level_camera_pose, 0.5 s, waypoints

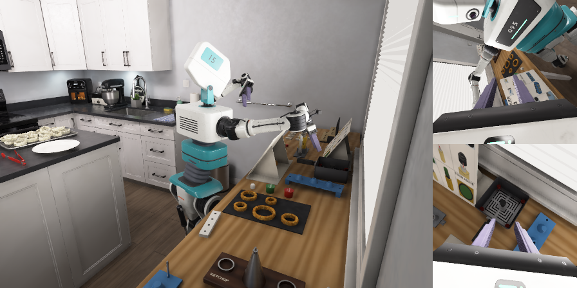R 597 517 1475, 44 90 -1, -3 1 -100, 54. L 193 278 1687, -6 49 -87, -37 80 47, 46. Base. Camera 1566, 0 32 95, 100 0 0
R649629619544590499497501400054 L548570672494549413463580547046 B500500500

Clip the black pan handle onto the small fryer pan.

R649628617546589500500499400054
